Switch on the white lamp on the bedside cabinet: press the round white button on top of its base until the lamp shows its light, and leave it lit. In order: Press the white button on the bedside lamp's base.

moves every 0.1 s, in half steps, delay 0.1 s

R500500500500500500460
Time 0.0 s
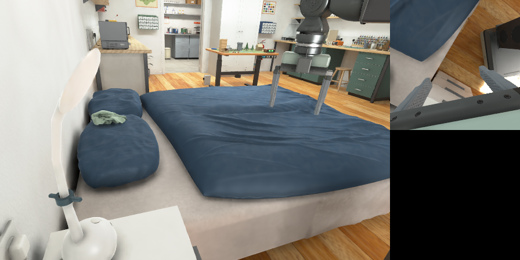C526 R573553401501600499590499456110e591485383

R485500494497504501460
R463500484495510502460
R436500473490516503460
R413498464487522506460
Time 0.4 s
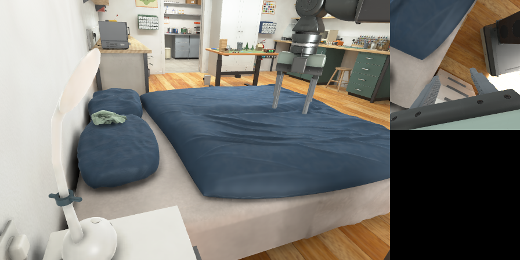C526 R566552398499600496587499450059e585485383

R401498457484526507460
R397496456484526507470
R397494456484526507500
R399492456484526507500
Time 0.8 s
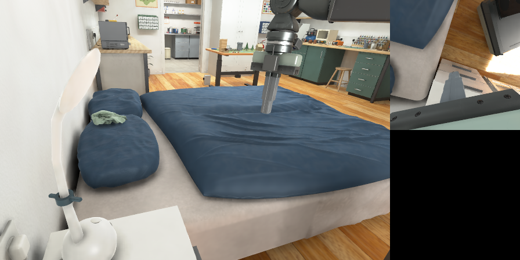C526 R545552389494599486576496435000e569486383

R399492456484526507500
R398490458484526507500
R397490456484526507500
R397488456484526507500
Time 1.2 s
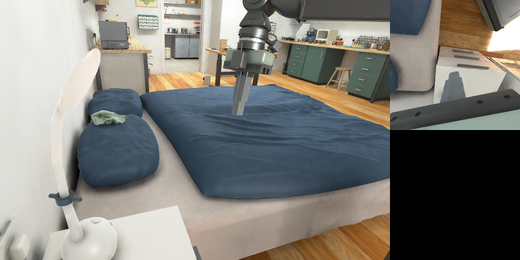C526 R524550379487596477563491423000e554485381

R397488456484528507500
R396488457484528509500
R399486456484526509500
R399484456486526508500
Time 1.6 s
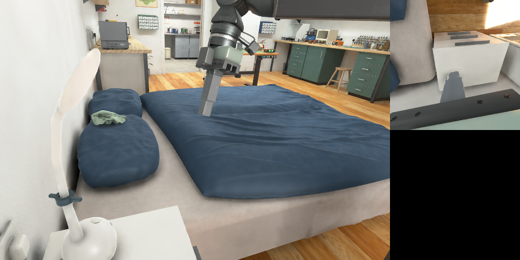C526 R502548370477593470547484413000e539486377

R398484458486526508500
R398482458484526507500
R398482458484526509500
R397482456484528509500
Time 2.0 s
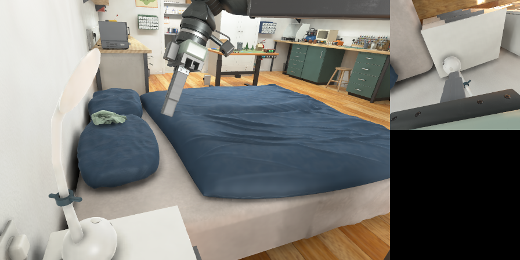C526 R480545361468588466531476408000e525485373

R399482456484528507500
R398482458484526507500
R398480458486526508500
R401480457486526509500
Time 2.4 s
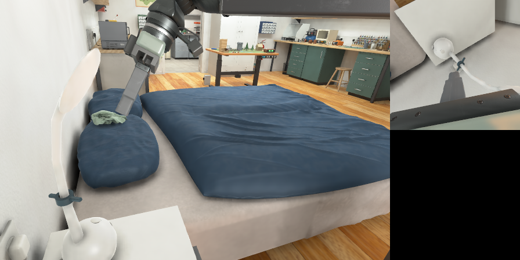C526 R459541352458583464513467407000e511485366

R415482465486522508500
R437486473490516505500
R463490485494510504500
R486494492
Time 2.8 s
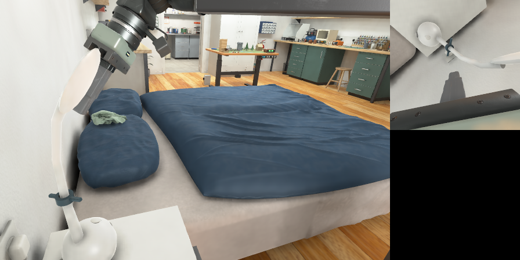C526 R445539346451579464503460408000e502485361

R498498499499502502500
hold
R500500500
R500502500
R500510500e500510500
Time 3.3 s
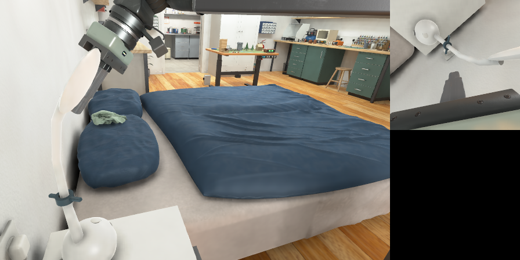C526 R445538346450579464502460408000e502486361

R500520500e500520500
R500528500e500530500
R500538500e500536500
R500548500e499544497
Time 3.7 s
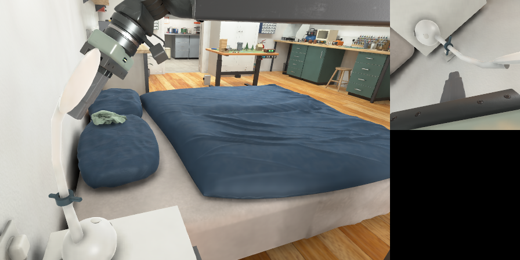C526 R445543346450579464502460408000e502491361

R500556500e495546496
R500560500e493546495
R500554500e497546497
R500552500e499544497
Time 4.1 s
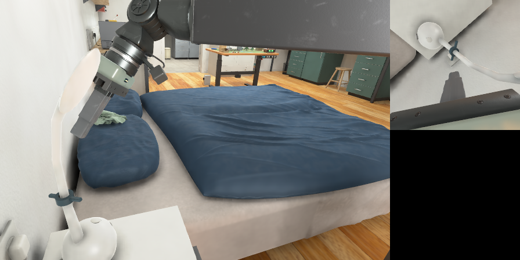C526 R445554346451580465502461408000e501501361

R500550500e500544500
R500554500e499546497
R500554500e498546499
R500554500e499546497
